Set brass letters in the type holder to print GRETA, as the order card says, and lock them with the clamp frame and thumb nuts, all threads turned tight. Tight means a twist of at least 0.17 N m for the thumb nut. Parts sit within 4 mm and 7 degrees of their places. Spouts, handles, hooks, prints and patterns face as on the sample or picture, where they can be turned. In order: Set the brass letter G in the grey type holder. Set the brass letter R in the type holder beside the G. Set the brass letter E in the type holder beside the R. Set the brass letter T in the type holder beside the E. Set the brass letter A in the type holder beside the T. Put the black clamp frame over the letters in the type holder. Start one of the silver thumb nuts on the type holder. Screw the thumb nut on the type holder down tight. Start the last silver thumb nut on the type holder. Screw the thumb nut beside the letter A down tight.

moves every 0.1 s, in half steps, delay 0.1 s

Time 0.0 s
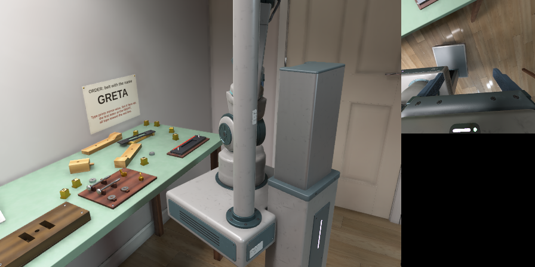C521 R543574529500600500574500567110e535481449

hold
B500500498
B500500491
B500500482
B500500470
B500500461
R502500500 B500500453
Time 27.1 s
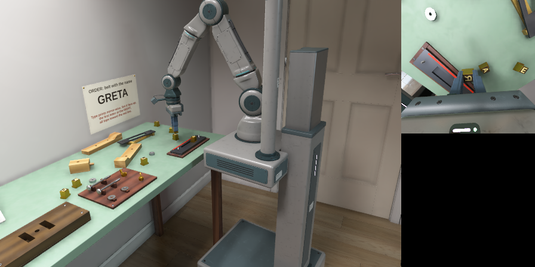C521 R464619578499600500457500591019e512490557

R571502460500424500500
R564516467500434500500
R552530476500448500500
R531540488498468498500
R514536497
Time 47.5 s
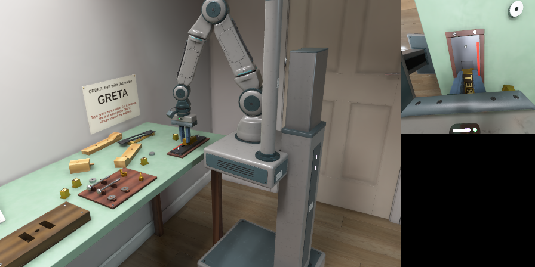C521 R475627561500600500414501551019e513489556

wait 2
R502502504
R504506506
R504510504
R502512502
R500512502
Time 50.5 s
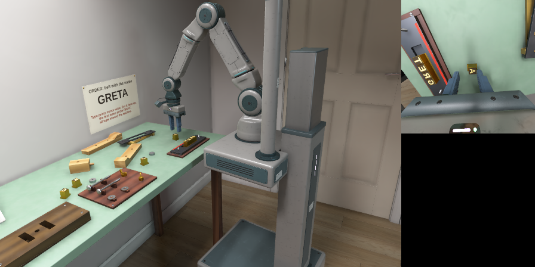C521 R461623590500600500428501570038e508494567

R498500504502500500500
hold
hold
hold
R500508500500502500500
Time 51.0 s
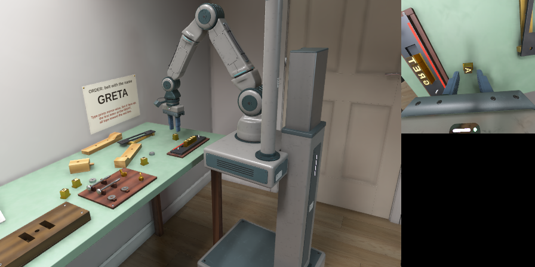C521 R461623591500600500429500570038e508494568

R498520498
R498532498
R498536498
R500530500
R500522500
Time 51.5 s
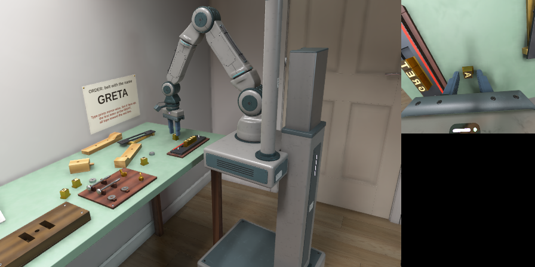C521 R460630591500600500430500571038e503498570

R502514500
R502508500
R500504500
R500502500
R500502500
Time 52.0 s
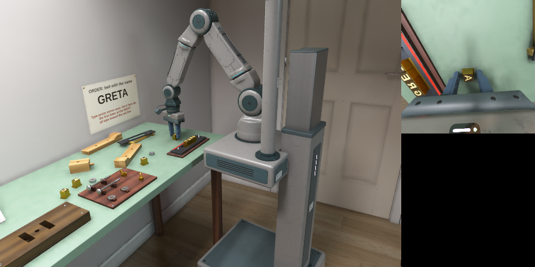C521 R460633591500600500430500571038e502499571

hold
hold
R500500500500500500462
hold
hold
hold
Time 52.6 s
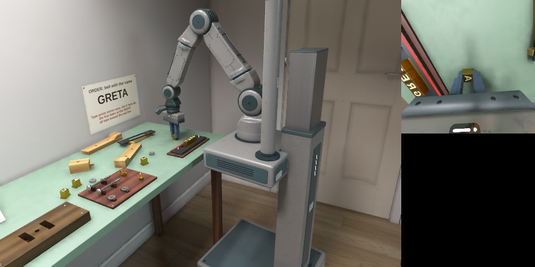C521 R460633591500600500430500571019e502499571

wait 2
R500488500
R500472500
R502444494500498500500
R507428481500496500500
R516438451500490500500
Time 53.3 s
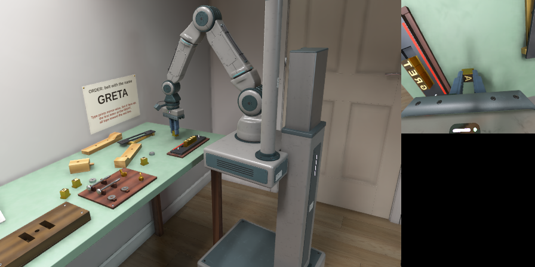C521 R460625590500600500429500570019e505496569

R526464422500486500500
R531486403500482500500
R530494397498480500500
R532500397498480498500
R531504403500480498500
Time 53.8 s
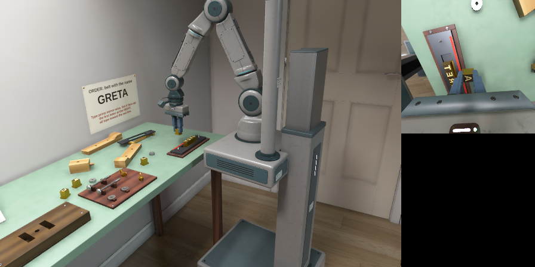C521 R467618569500600500420499560019e516488558

R526520426500484500500
R520536452500490500500
R512540479498496500500
R506532494
R502518502
